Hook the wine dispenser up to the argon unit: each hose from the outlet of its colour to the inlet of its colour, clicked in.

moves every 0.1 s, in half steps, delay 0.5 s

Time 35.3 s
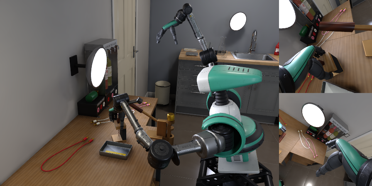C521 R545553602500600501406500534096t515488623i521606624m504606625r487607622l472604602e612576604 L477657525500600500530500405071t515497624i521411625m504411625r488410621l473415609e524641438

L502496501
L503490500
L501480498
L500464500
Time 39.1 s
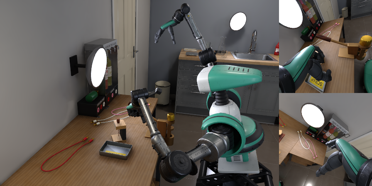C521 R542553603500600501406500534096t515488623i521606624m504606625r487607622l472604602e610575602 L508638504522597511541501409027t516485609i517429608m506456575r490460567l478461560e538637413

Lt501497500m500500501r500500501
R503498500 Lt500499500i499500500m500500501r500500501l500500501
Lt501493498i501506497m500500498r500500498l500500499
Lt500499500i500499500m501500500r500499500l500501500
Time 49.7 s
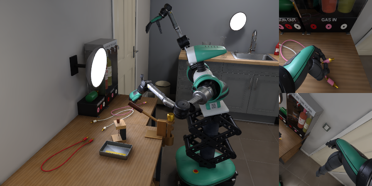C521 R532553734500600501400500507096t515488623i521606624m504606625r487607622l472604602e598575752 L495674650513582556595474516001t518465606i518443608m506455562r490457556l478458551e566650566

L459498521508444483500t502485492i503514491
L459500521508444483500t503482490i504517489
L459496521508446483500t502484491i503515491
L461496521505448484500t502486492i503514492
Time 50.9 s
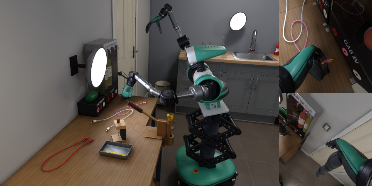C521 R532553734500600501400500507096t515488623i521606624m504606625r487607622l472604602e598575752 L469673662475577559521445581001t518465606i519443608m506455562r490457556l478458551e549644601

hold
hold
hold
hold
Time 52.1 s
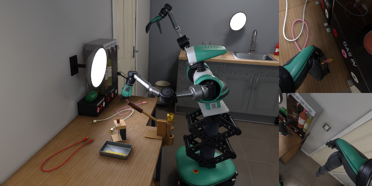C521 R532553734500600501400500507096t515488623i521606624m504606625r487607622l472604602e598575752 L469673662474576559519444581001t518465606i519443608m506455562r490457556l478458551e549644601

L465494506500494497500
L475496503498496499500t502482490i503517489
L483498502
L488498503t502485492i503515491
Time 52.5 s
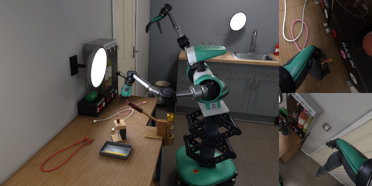C521 R532553734500600501400500507096t515488623i521606624m504606625r487607622l472604602e598575752 L466673662474577558517444581001t518465606i519443608m506455562r490457556l478458551e548642606

L490500503
L493498502
hold
Lt503484491i504516490
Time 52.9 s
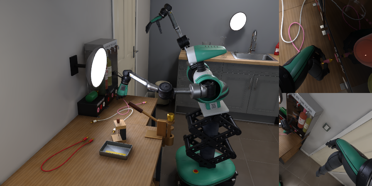C521 R532553734500600501400500507096t515488623i521606624m504606625r487607622l472604602e598575752 L460672663474578557513444582001t517465606i519443608m506455562r490457556l478458551e548638614

Lt503481488i504519488
Lt504478486i505521485
Lt504475483i505523483
Lt504473480i506525480
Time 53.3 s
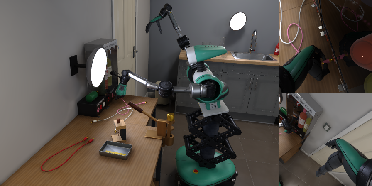C521 R532553734500600501400500507096t515488623i521606624m504606625r487607622l472604602e598575752 L458673664473578557513444582001t517465606i518443608m506455562r490457556l478458551e548636617

Lt505471478i507527478
Li507527477
hold
Li507528477
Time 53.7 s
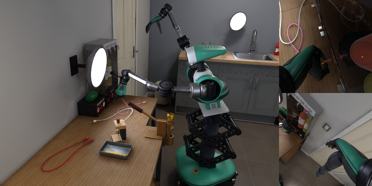C521 R532553734500600501400500507096t515488623i521606624m504606625r487607622l472604602e598575752 L458672664473578557513444582001t517465606i518443608m506455562r490457556l478458551e548636617

L498500499
hold
hold
hold
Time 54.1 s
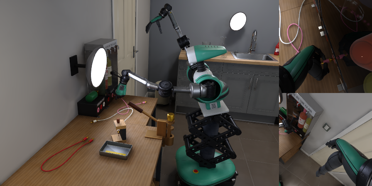C521 R532553734500600501400500507096t515488623i521606624m504606625r487607622l472604602e598575752 L458672664473578557513444582000t517464606i518443608m506455562r490457556l478458551e548636617

L498498499501496506500
L498496499502492511500
L498496496503490515500
L498494496503490515500e501512463
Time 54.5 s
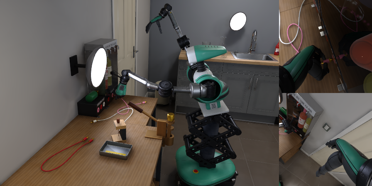C521 R532553734500600501400500507096t515488623i521606624m504606625r487607622l472604602e598575752 L458672664473578557513444582000t517464606i518442608m506455562r490457556l478458551e548636617

L496492495502490517500
L494492498503490515500t506471477
L487492500503490510500
L481490505502490501500
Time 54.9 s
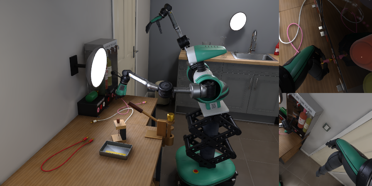C521 R532553734500600501400500507096t515488623i521606624m504606625r487607622l472604602e598575752 L458672664468576556513445582000t516464606i518442608m506455562r490457556l478458551e548639613

L476490509500490497500
L476492512498490496500i507530475
L474492511498490496500
L474494511500492497500
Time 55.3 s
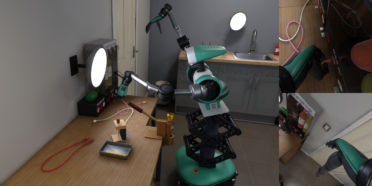C521 R532553734500600501400500507096t515488623i521606624m504606625r487607622l472604602e598575751 L457672664457571555513444582000t515463606i518442608m506455562r490457556l478458551e548641609

L481496508
hold
hold
hold
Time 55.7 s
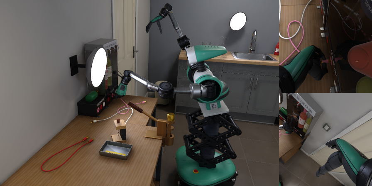C521 R533553734499600501400499507096t515488623i521606624m504606625r487607622l472604602e598575751 L454671665456573552506445583000t512462605i518440609m506455562r490457556l478458551e548636619

hold
hold
L490498503501506506500
L497500498501510508500
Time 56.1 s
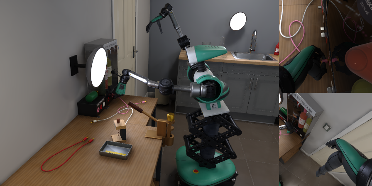C521 R533553734499600501400499507096t515488623i521606624m504606625r487607622l472604602e598575751 L453671665455574550502445583000t510460604i518439609m506455562r490456556l478458551e549635623

L502502494501512508500
L506502492502510507500
L505502494502506504500
hold
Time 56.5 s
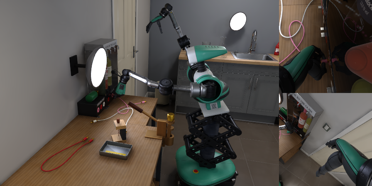C521 R533553734499600501400499507096t515488623i521606624m504606625r487607622l472604602e598575751 L453671665455574550503445583000t510460604i518439609m506455562r490456556l478458551e548636621

hold
L501498496500500500500
hold
hold
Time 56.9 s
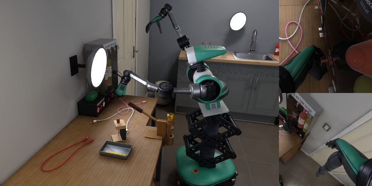C521 R532553735500600501400500507096t515488623i521606624m504606625r487607622l472604602e598575752 L454671665455571554512444582000t513461605i518439609m506455562r490457556l478458551e547640613

hold
hold
hold
hold
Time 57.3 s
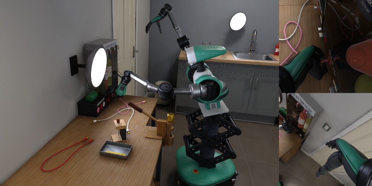C521 R532553735500600501400500507096t515488623i521606624m504606625r487607622l472604602e598575751 L454671665456571555512445582000t513461605i518439609m506455562r490457556l478458551e548639613

hold
hold
hold
hold
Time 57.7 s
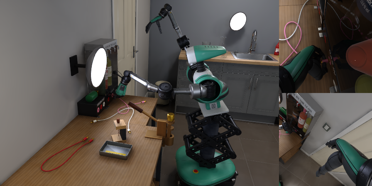C521 R532553735500600501400500507096t515488623i521606624m504606625r487607622l472604602e598575751 L454671665456571555512445582000t513461605i518439609m506455562r490457556l478458551e548639613

hold
hold
hold
hold
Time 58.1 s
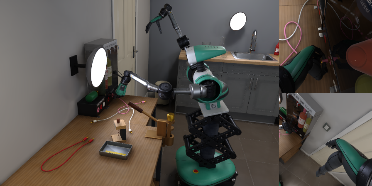C521 R532553734500600501400500507096t515488623i521606624m504606625r487607622l472604602e598575751 L454671665456571555512445582000t513461605i518439609m506455562r490457556l478458551e548639613

hold
hold
hold
hold
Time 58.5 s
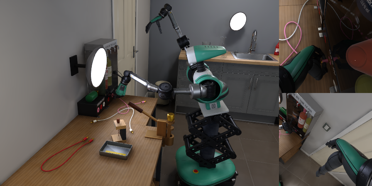C521 R532553734500600501400500507096t515488623i521606624m504606625r487607622l472604602e598575751 L454671665456571555512445582000t513461605i518439609m506455562r490457556l478458551e548639613

hold
hold
hold
hold
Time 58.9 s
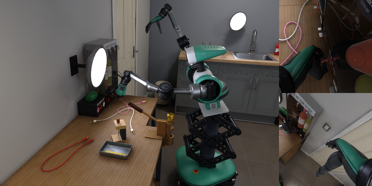C521 R532553734500600501400500507096t515488623i521606624m504606625r487607622l472604602e598575751 L454671665456571555512445582000t513461605i518439609m506455562r490457556l478458551e548639613

hold
hold
hold
hold
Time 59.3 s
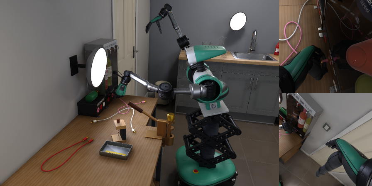C521 R532553734500600501400500507096t515488623i521606624m504606625r487607622l472604602e598575751 L454671665456571555512445582000t513461605i518439609m506455562r490457556l478458551e548639613

hold
hold
hold
hold
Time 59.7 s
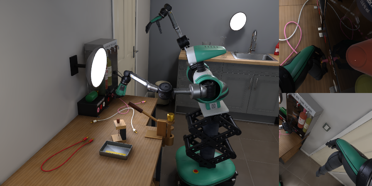C521 R532553734500600501400500507096t515488623i521606624m504606625r487607622l472604602e598575751 L454671665456571555512445582000t513461605i518439609m506455562r490457556l478458551e548639613

hold
hold
hold
hold
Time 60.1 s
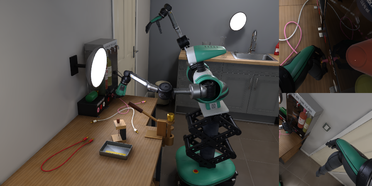C521 R532553734500600501400500507096t515488623i521606624m504606625r487607622l472604602e598575751 L454671665456571555512445582000t513461605i518439609m506455562r490457556l478458551e548639613

hold
hold
hold
hold
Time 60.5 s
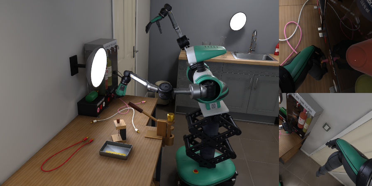C521 R532553734500600501400500507096t515488623i521606624m504606625r487607622l472604602e598575751 L454671665456571555512445582000t513461605i518439609m506455562r490457556l478458551e548639613

hold
hold
hold
hold
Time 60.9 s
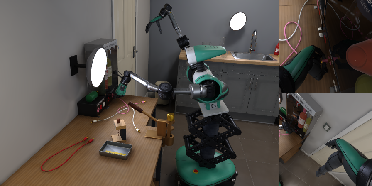C521 R532553734500600501400500507096t515488623i521606624m504606625r487607622l472604602e598575751 L454671665456571555512445582000t513461605i518439609m506455562r490457556l478458551e548639613

hold
hold
hold
hold
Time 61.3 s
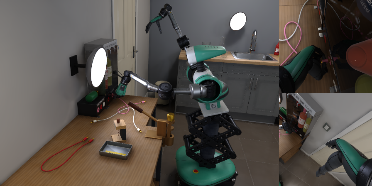C521 R532553734500600501400500507096t515488623i521606624m504606625r487607622l472604602e598575751 L454671665456571555512445582000t513461605i518439609m506455562r490457556l478458551e548639613

hold
hold
hold
hold
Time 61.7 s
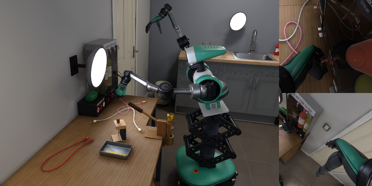C521 R532553734500600501400500507096t515488623i521606624m504606625r487607622l472604602e598575751 L454671665456571555512445582000t513461605i518439609m506455562r490457556l478458551e548639613

hold
hold
hold
hold
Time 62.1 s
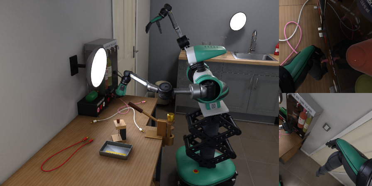C521 R532553734500600501400500507096t515488623i521606624m504606625r487607622l472604602e598575751 L454671665456571555512445582000t513461605i518439609m506455562r490457556l478458551e548639613

hold
hold
hold
hold
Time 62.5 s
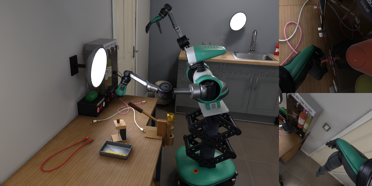C521 R532553734500600501400500507096t515488623i521606624m504606625r487607622l472604602e598575751 L454671665456571555512445582000t513461605i518439609m506455562r490457556l478458551e548639613

hold
hold
hold
hold
